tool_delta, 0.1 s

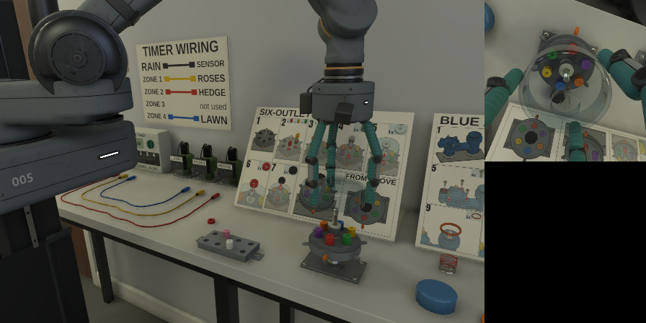R 166 233 563, 0 100 -1, -88 0 -48, 96. Base. Camera 388, -1 28 96, 100 4 0

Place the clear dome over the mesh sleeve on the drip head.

R500501505500500500497 B500500500
